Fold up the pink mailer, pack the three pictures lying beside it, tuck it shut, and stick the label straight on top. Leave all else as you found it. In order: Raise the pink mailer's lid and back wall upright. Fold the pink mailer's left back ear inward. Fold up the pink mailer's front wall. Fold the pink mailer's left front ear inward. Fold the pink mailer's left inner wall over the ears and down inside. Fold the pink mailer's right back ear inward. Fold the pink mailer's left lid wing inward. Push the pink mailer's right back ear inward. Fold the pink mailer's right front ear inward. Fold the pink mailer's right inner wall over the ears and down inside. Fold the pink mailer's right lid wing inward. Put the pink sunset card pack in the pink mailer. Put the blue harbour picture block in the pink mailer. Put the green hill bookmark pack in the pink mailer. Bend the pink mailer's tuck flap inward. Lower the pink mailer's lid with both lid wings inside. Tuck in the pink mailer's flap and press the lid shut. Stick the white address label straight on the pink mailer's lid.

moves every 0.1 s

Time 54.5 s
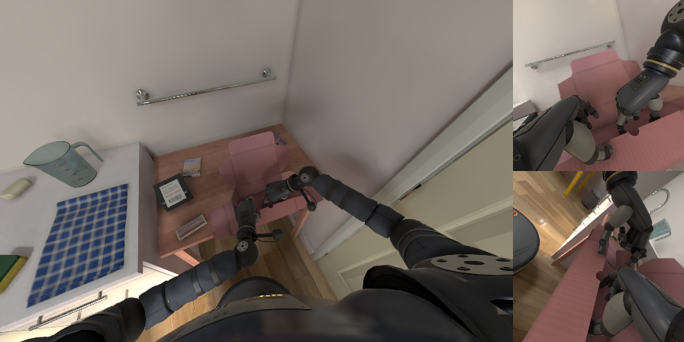C552 R519669342493597525404500472041t511509624i513587625m507544573r490541564l479540558e601611287 L500656329522579557534548420035t516487624i515417625m506456575r490460566l479461560e427630242 E490552

L503496492503500502500t496496499
L507495484504500503500
L509497478505500503500t497499500e503502488
L508501476505500503500t498501500e502502488
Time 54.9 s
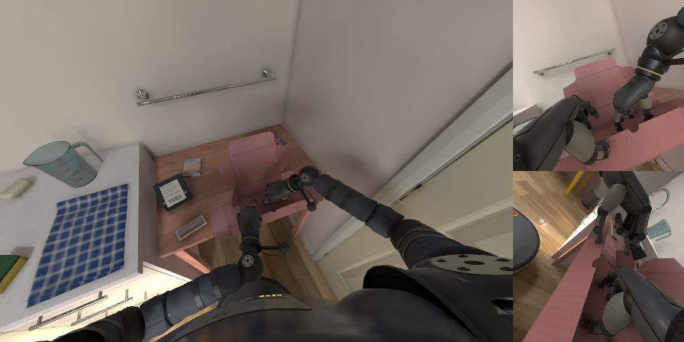C552 R519669342493597525404500472041t511509624i513587625m507544573r490541564l479540558e601611287 L503654320519576562532555423032t513484624i515417625m506456575r490460566l479461560e429631237 E490552

L504505477503501503500t499502501
L494505482498503504500t500503501
L483504487494504506500t502503500
L476503491492504507500t503503500
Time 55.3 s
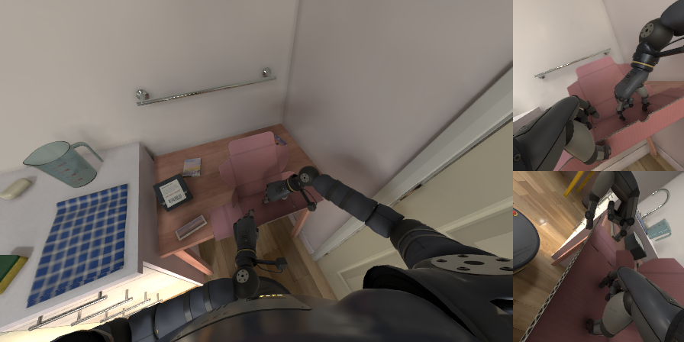C552 R519669342493597525404500472041t511509624i513587625m507544573r490541564l479540558e601611287 L499655312516580558525554420035t513487624i515417625m506456575r490460566l479461560e424630232 E490552

L475503492492504507500t502502500
L476502492492505507500e474490499
L477502492492504507500e474489501
L480502494493503506500
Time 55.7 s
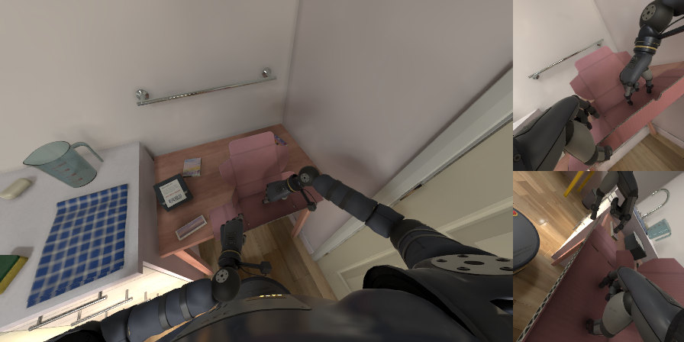C552 R519669342493597525404500472041t511509624i513586625m507544573r490541564l479540558e601611286 L488656307511587547515546412037t515489624i515417625m506456575r490460566l479461560e413626231 E490552

L485502496494503505500
L492501498
L498501501499500501500
hold
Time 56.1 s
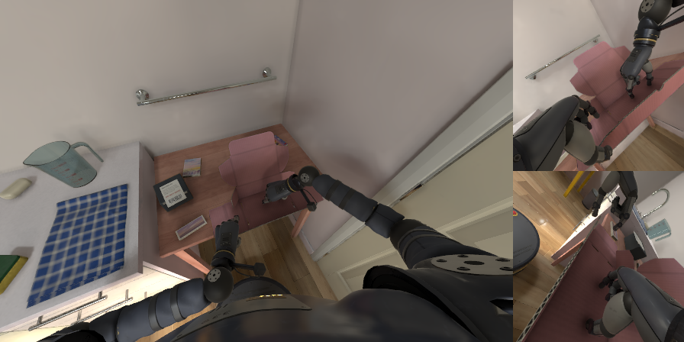C552 R519669342493597525404500472041t511509624i513587625m507544573r490541564l479540558e601611287 L485657305509589544511543410037t515489625i515417625m506456575r490460566l479461560e409624230 E490552

hold
L500501502
hold
L499501505
L496500510499501500500
L494498517499502500500
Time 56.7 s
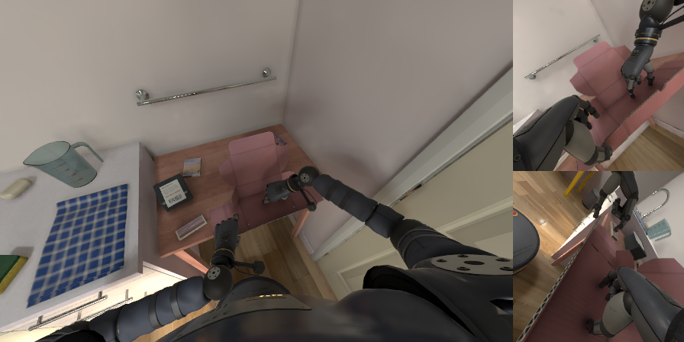C552 R519669342493597525404500472041t511509624i513587625m507544573r490541564l479540558e601611287 L484657307509590543511542410037t515489625i515417625m506456575r490460566l479461560e408624231 E490552

L494495522500501500500
L496494525
L500494527e503499519
L506495526500500501500e508501521
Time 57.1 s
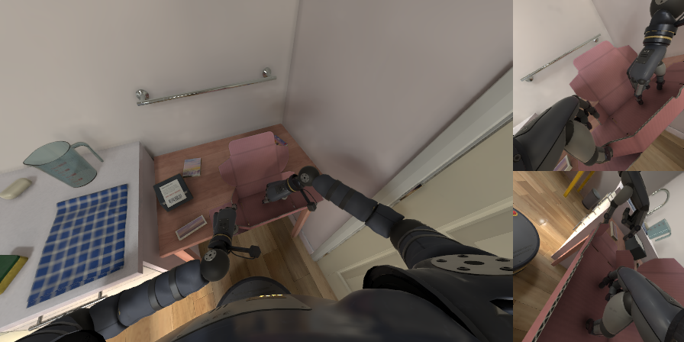C552 R519669342493597525404500472041t511509624i513586625m507544573r490541564l479540558e601611287 L482654317509590543510543410039t515491625i515417625m506456575r490460566l479461560e407623238 E490552

L511494524500499502500
L517495520499498504500t500497500
L522496515499498505500
L523497510499498505500t501496499
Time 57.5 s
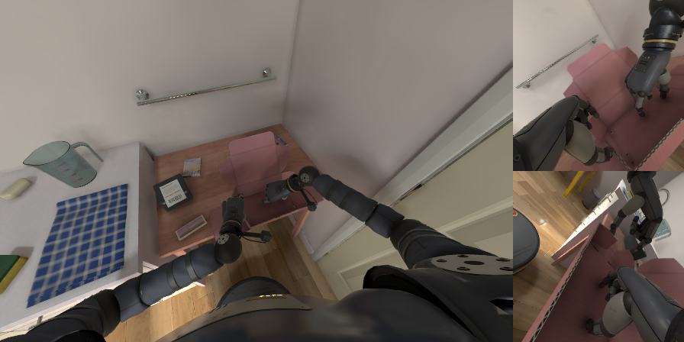C552 R519669342493597525404500472041t511509624i513587625m507544573r490541564l479540558e601611286 L489652325504590543510542410038t514490625i515417625m506456575r490460566l479461560e417626246 E490552

L520498507500498505500
L514500505500498503500e517503509
Lt502498500
L502501502
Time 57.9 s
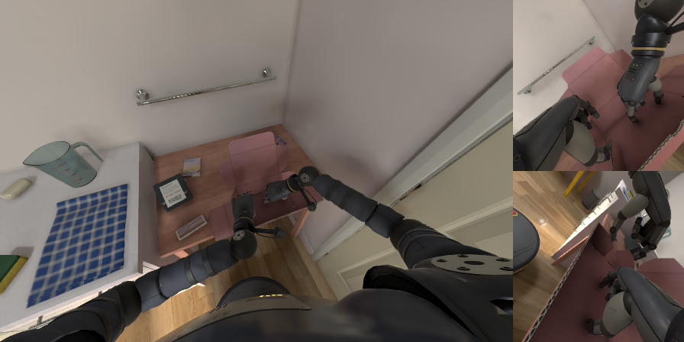C552 R519669342493597525404500472041t511509624i513587625m507544573r490541564l479540558e601611286 L494651327498590543510543410036t514488624i515417625m506456575r490460566l479461560e424627250 E490552

hold
Lt502499501
Lt502500501
hold
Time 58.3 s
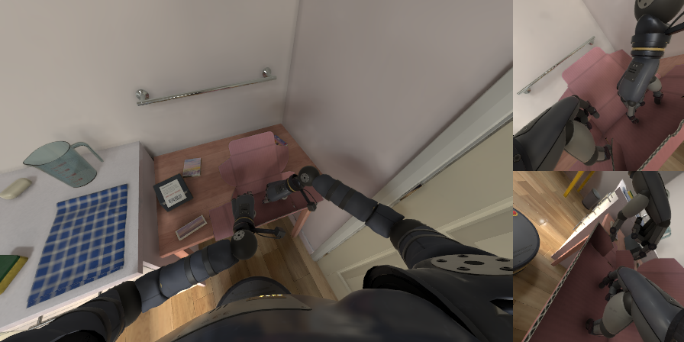C552 R519669342493597525404500472041t511509624i513587625m507544573r490541564l479540558e601611287 L494651327499590543510543410036t515488624i515417625m506456575r490460566l479461560e424627250 E490552

Lt501500500
hold
L494502500500500499500
L484502495500501496500
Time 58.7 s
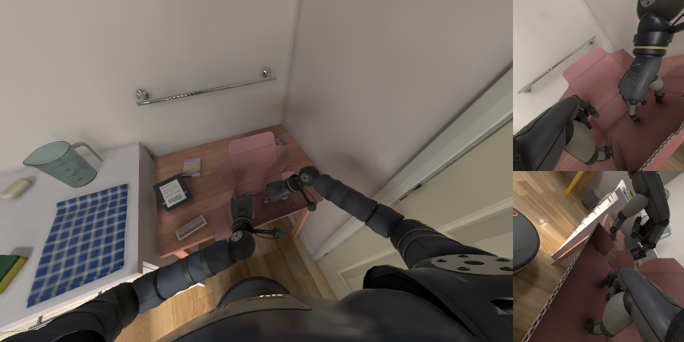C552 R519669342493597525404500472041t511510624i513587625m507544573r490541564l479540558e601611286 L492651326500590543510543410035t516487624i515417625m506456575r490460566l479461560e423627249 E490552

L475503488501501495500t500501500
L470506480502499495500
L472508478505495498500e475494472
L478507483508490502500
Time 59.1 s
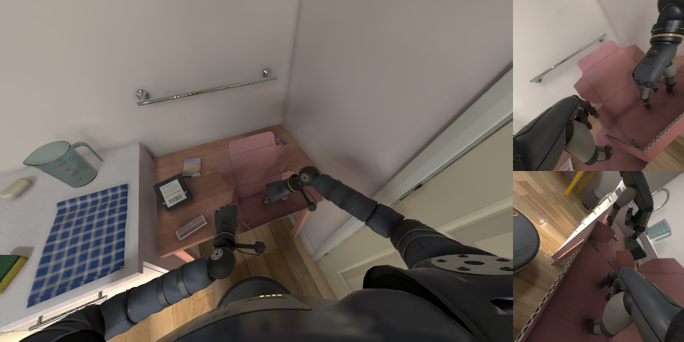C552 R519669342493597525404500472041t511509624i513586625m507544573r490541564l479540558e601611287 L481653317502587549517548414036t516488624i515417625m506456575r490460566l479461560e411625238 E490552

L482507489509487504500
L484507490509486505500
L486507489510486506500
L488508488511486506500
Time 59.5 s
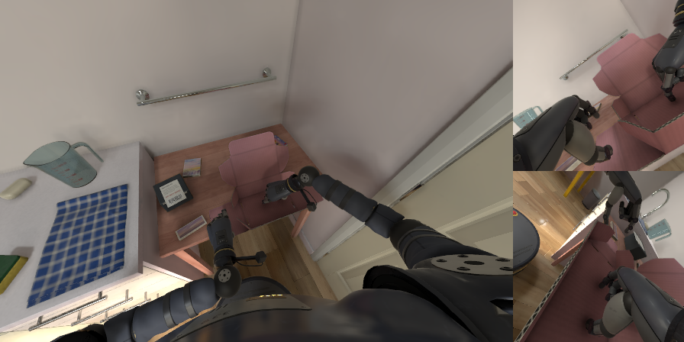C552 R519669342493597525404500472041t511509624i513586625m507544573r490541564l479540558e601611286 L473656311484579560529562427036t516488624i515417625m506456575r490460566l479461560e414627229 E490552

L491509486511487506500
L494510484512489507500
L495511484513490507500
L496510484513490507500
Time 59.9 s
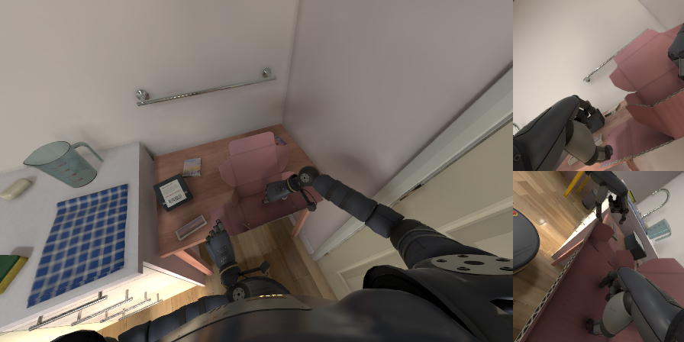C552 R519669342493597525404500472041t511509624i513587625m507544573r490541564l479540558e601611287 L469659304466563569533577446036t516488624i515417625m506456575r490460566l479461560e422630224 E490552

L496513485512490507500
L495518488511491506500e523506492
L495519497508494504500e520505494
L495517508503497502500
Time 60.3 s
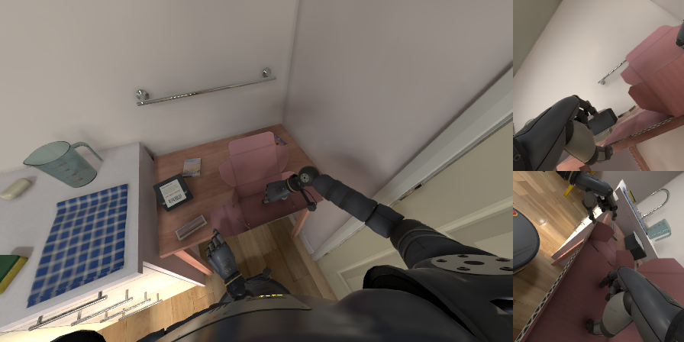C552 R519669342493597525404500472041t511509624i513587625m507544573r490541564l479540558e601611287 L467665299454550573532587461036t516488624i515417625m506456575r490460566l479461560e431632221 E490552

L494512515
L494506516
L496502512
hold
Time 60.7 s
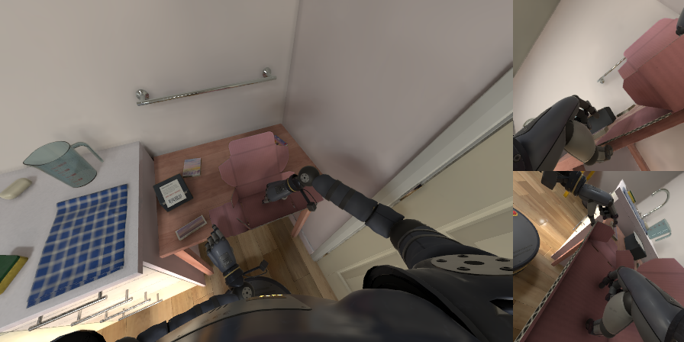C552 R519669342493597525404500472041t511509624i513587625m507544573r490541564l479540558e601611286 L464668305453549573532587462036t516488624i515417625m506456575r490460566l479461560e431632224 E490552

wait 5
L501500502
hold
hold
hold
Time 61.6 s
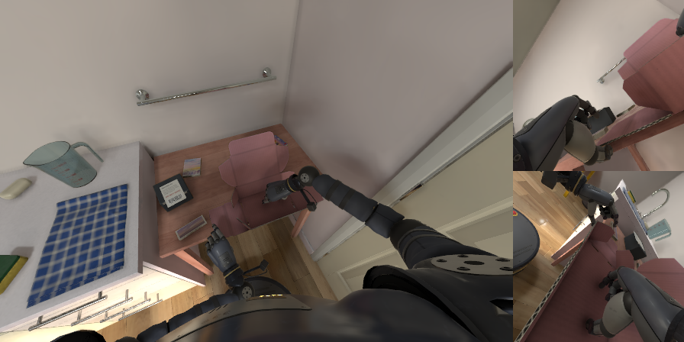C552 R519669342493597525404500472041t511509624i513587625m507544573r490541564l479540558e601611287 L465667305453550573532587461036t516488624i515417625m506456575r490460566l479461560e431632224 E490552

L500493503498501498500
L500485504496501496500
L501479505494501495500
L502475506493502493500t499500500
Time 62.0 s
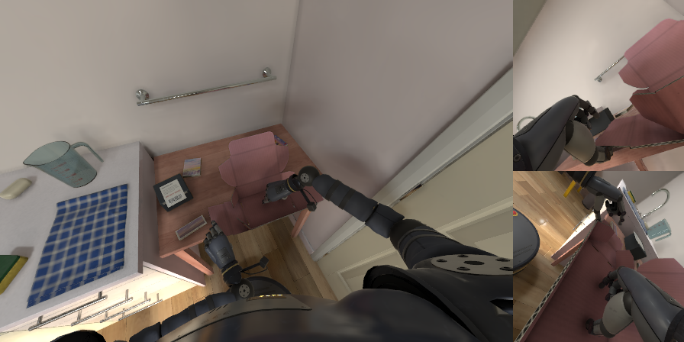C552 R519669342493597525404500472041t511509624i513587625m507544573r490541564l479540558e601611287 L465660306458557570537582455038t515489624i515417625m506456575r490460566l479461560e428631223 E490552

L502474507492503491500
L504475509491503490500
L507478511490503490500t500498500
L509481512489503489500t500497500e499500506
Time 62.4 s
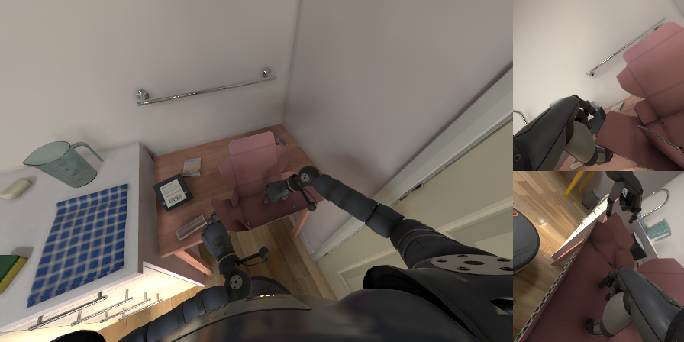C552 R519669342493597525404500472041t511509624i513587625m507544573r490541564l479540558e601611287 L468650309471573562546568443039t514491624i515417625m506456575r490460566l479461560e424630221 E490552

L510483512488504488500
L511485513488504488500t501496500
L512488514488505489500t501495500
L514491515487506490500
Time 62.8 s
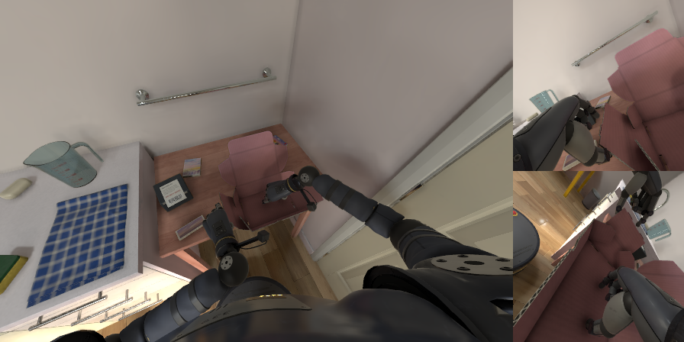C552 R519669342493597525404500472041t511509624i513587625m507544573r490541564l479540558e601611287 L473645313490586549552547428038t514490624i515417625m506456575r490460566l479461560e426631225 E490552

L516493515487506491500t502495500
L516495516487507491500
L517498517488508491500e508501520
L519500518490508490500e506500520
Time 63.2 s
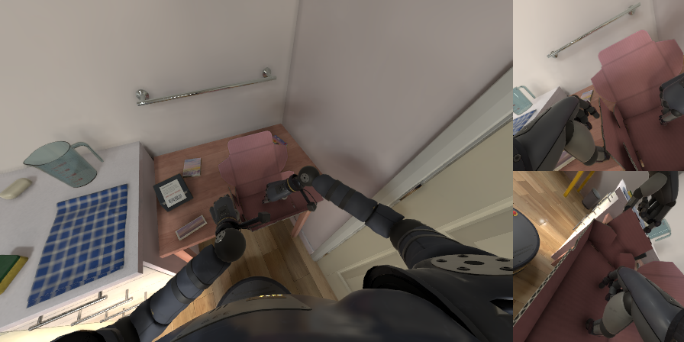C552 R519669342493597525404500472041t511509624i513587625m507544573r490541564l479540558e601611287 L481643319507594533548526416035t514487624i515417625m506456575r490460566l479461560e430632233 E490552

L521503517491509488500t502498500e505499517
L521505517492509488500
L517505515494507490500t503499500
L513503511496505492500
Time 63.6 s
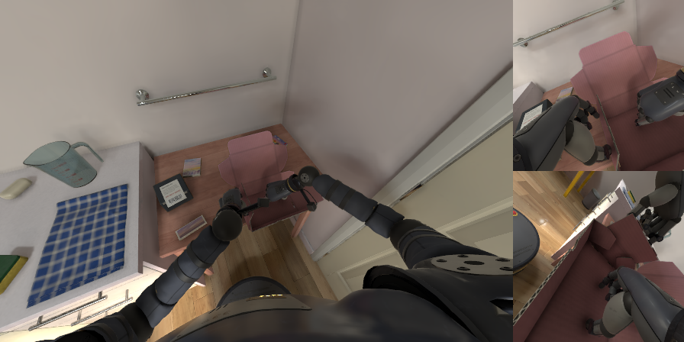C552 R519669342493597525404500472041t511509624i513586625m507544573r490541564l479540558e601611287 L490644325526594521540509409035t514487624i515417625m506456575r490460566l479461560e432631240 E490552

L508502507498503496500
Lt504500500
hold
Lt504501500
Lt504501501
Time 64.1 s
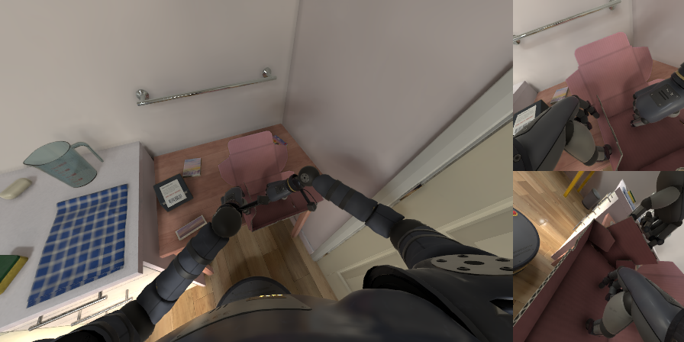C552 R519669342493597525404500472041t511509624i513586625m507544573r490541564l479540558e601611287 L491644326529594520538508408035t515487624i515417625m506456575r490460566l479461560e433631241 E490552

L497502502499501498500
L490503501497503496500t504502501
L483504500496505494500
L477506500495507491500t501501500
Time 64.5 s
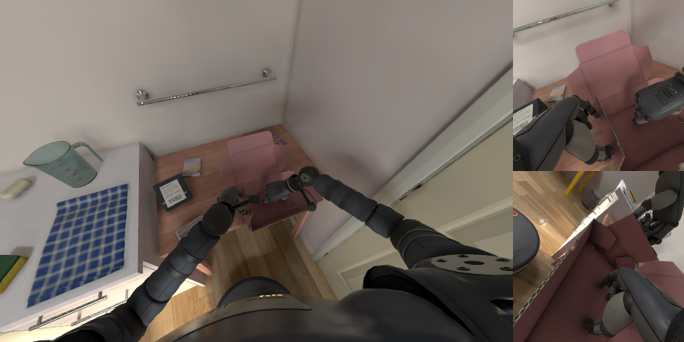C552 R519669342493597525404500472041t511509624i513587625m507544573r490541564l479540558e601611287 L487645325535592515534503406037t517489625i515417625m506456575r490460566l479461560e427630239 E490552

L474509499494507490500
L475512499494507492500t498500499
L476515500494507493500t497500499e467487494
L477517500494507493500e468486495
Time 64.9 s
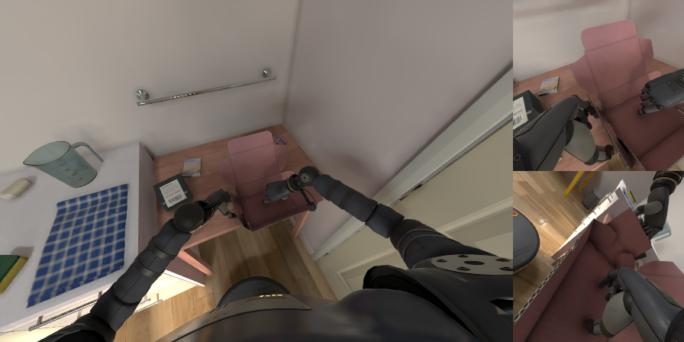C552 R519669342493597525404500472041t511509624i513587625m507544573r490541564l479540558e601611287 L477649323548588503523491403037t517489624i515418625m506456575r490460566l479461560e412626235 E490552

L479516501495506494500
L483513501496504495500
L489509501497503497500
hold
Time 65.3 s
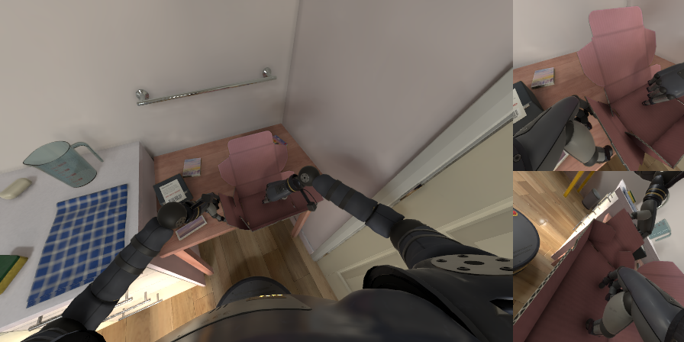C552 R519669342493597525404500472041t511509624i513586625m507544573r490541564l479540558e601611286 L469654322555584494515484403037t515489624i515418625m506456575r490460566l479461560e404621233 E490552

L499501502499500500500
hold
hold
R503508499
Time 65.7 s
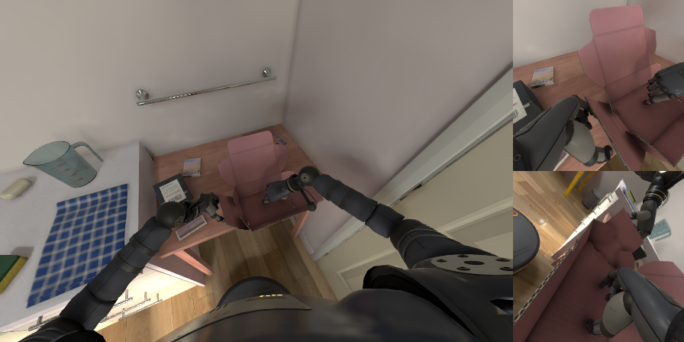C552 R519669342493597525404500472041t511510624i513587625m507544573r490541564l479540558e601611286 L469654322555584494515483403037t515489624i515418625m506456575r490460566l479461560e403621233 E490552

R503501499 L501501502
R502493499
R501486499
R500488499t501498500i501501500m500500502r500500502l500500501
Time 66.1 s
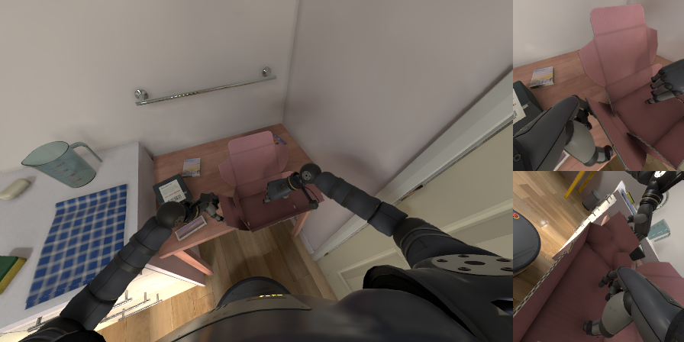C552 R520665341493597524404500472045t515506624i515588625m507544573r490541564l479540558e602609286 L469654321555584494515483403037t515489624i515418625m506456575r490460566l479461560e403621232 E490552

hold
Ri500501500
Rl500499501
hold
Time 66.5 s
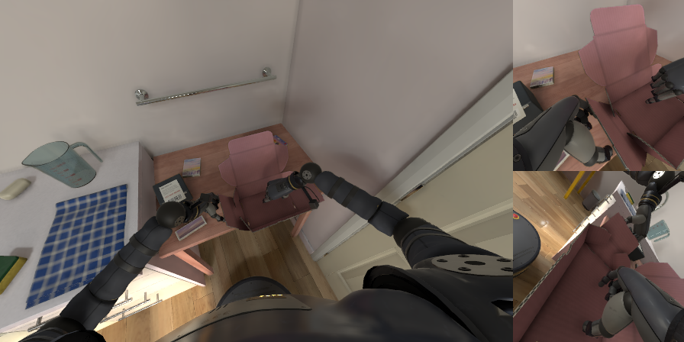C552 R520665341493597523404500472047t515505624i515589625m506543575r490541566l479539559e602609286 L469655321555584494515483403037t515489624i515418625m506456575r490460566l479461560e403621232 E490552

L500500499
hold
L500500498
hold
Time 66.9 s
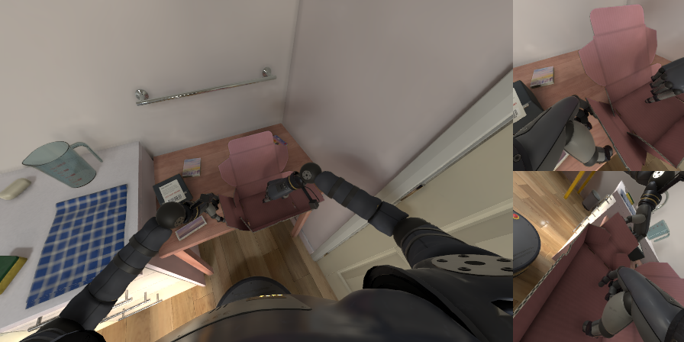C552 R520665341493597523404500472047t515505624i515589625m506543575r490541566l479539560e602609286 L469654321555584494515483403037t515489624i515418625m506456575r490460566l479461560e403621232 E490552

hold
hold
R500500500
hold
L499499499
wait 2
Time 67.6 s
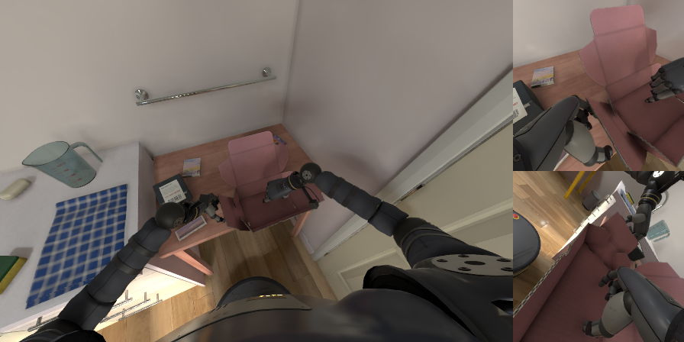C552 R520665341493597523404500472047t515505624i515589625m506543575r490541566l479539560e602609286 L469654321555584494515483403037t515489624i515418625m506456575r490460566l479461560e403621232 E490552

R500491499499502500500t500499500i500501500 L493502498499501500500t500502500i500499500
R501483498498506499500t500490500i500510500 L487503497498502499500t500510500i500490500
R501486496497511498500t500483499i500516499 L488503502496503497500t500518500i500482500
R500493494496515498500 L493502507494505495500t500521499i500481499
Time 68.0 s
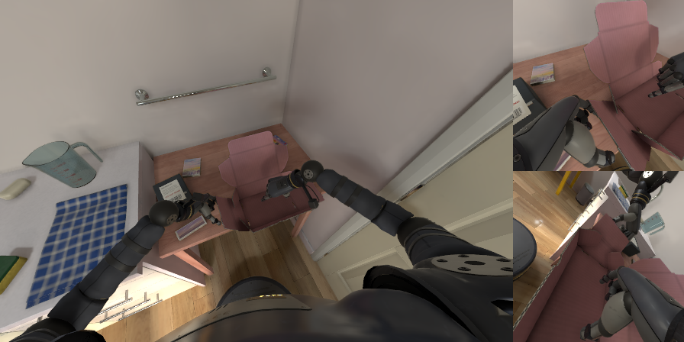C552 R520659340498598520401501484065t515492624i515602625m506543575r490541566l479539560e604608286 L465655321557581488511478403056t515501624i515404626m506456575r490460566l479461560e400618232 E490552

R501497494496516498500 L497501510493507495500i500486498
R502497494495517497500 L499500511493507495500
R502497493495517497500 L499500511493506494500
R501497493495517497500 L498500511492506494500
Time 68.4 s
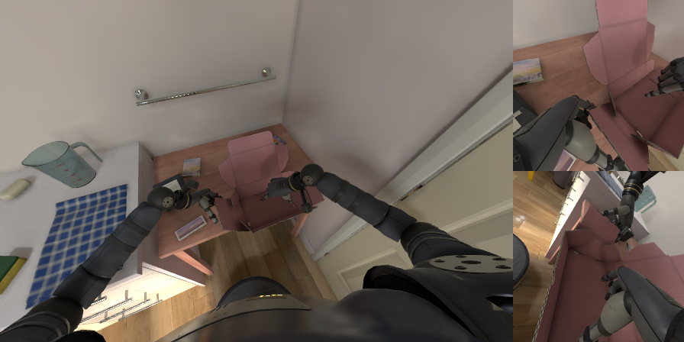C552 R521658336506599513401505509072t515488623i515605624m506543575r490541566l479539560e605609283 L464655325562574473499467406072t515512623i515394624m506456575r490460566l479461560e398616240 E490552

R501497493495517497500 L498500511493506495500
R501497494496517498500 L499500511493506495500
R502497494495517498500 L499500510492506495500
R502498494495516497500 L499500511493506495500
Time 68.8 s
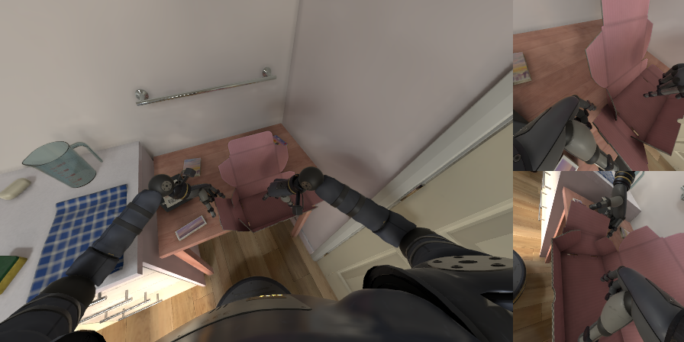C552 R522657333512599503407511534072t515488623i515605624m506543575r490541566l479539560e604611280 L463655329565565459487457411072t515512623i515394624m506456575r490460566l479461560e401615250 E490552

R501497494495516497500 L499501511493506495500
R501497493495517497500 L499501510493506495500
R502497494496517497500 L499500510493507495500
R502497494496517497500 L499500511493507495500
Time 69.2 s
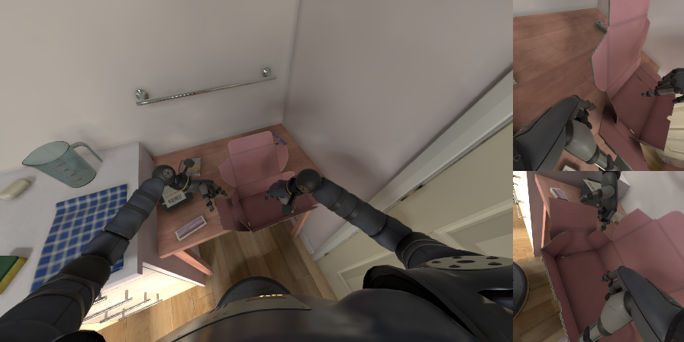C552 R523655330516598492419518556072t515488623i515605624m506543575r490541566l479539560e602614279 L463654333565554446474449418072t515512623i515394624m506456575r490460566l479461560e405613260 E490552

R502497494495517497500 L499500511493506495500
R502498494495516497500 L499501511493506495500
R501497493495516497500 L499501511493506495500
R502497493495517497500 L499501511493506495500
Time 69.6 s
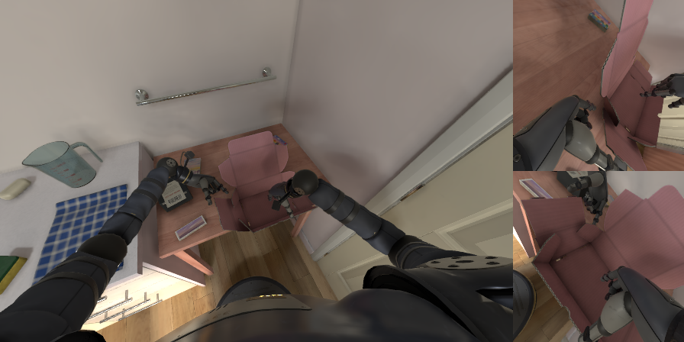C552 R524654327517597481437526573072t515488623i515605624m506543575r490541566l479539560e599616277 L462654338563542435462443427072t515512623i515394624m506456575r490460566l479461560e412610272 E490552

R502497494495517497500 L500501510493506495500
R502498494495516497500 L500501510493506495500
R503500494495516497500 L499501509494505496500
R503504495496515498500 L499500506495504498500
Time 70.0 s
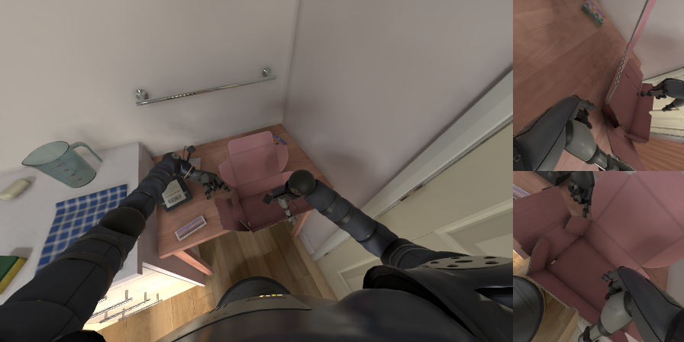C552 R525654324514594469459534585072t515488623i515605624m506543575r490541566l479539560e595619276 L462654341560530426452440436072t515512623i515394624m506456575r490460566l479461560e421602285 E490552

R501516497498510498500
R500527498499504499500 L500500500500501500500
R499526500
R499520502 L500500501500500500500
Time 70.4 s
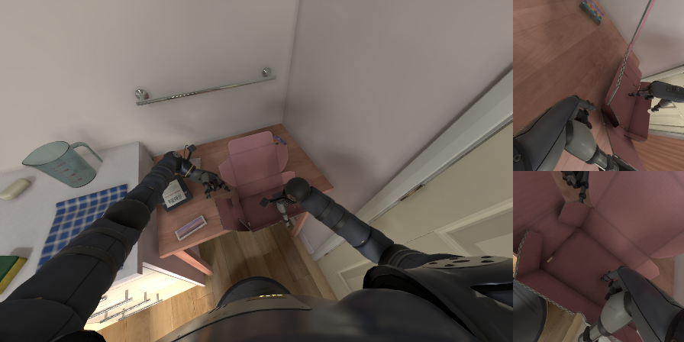C552 R526664324514593467465536586072t515488623i515605624m506544575r490541566l479539560e593621273 L462654342559529425450440438072t515512623i515394624m506456575r490460566l479461560e425599289 E490552

R499514501
R500512500
R501512499i502504499
Ri502506498
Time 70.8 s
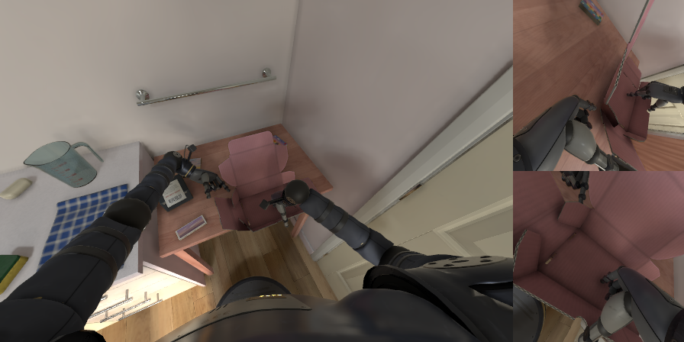C552 R525665326512595471464532588070t515487623i514601625m506543575r490541566l479539560e593622273 L462654342559529425450440438072t515512623i515394624m506456575r490460566l479461560e425598291 E490552

R502511499i503507498
Ri503508497
Ri503510497
Ri504511496
Rt500501500i504512496
Ri504513495
hold
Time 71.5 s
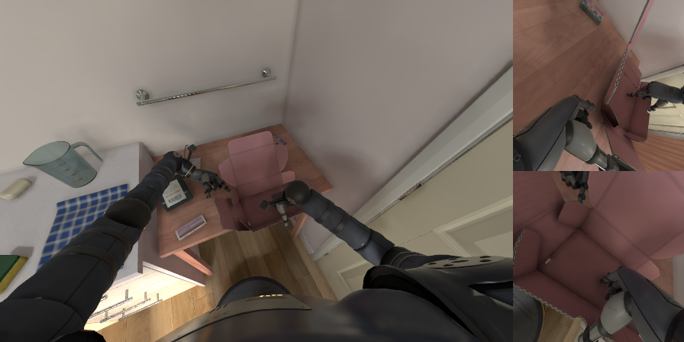C552 R525665325512595471464531588069t515488623i514601625m506543575r490541566l479539560e593622272 L462654342559529425450440438072t515512623i515394624m506456575r490460566l479461560e425598291 E490552

Ri504514495
Ri504515494
hold
Ri505516494
R501510500495499498500
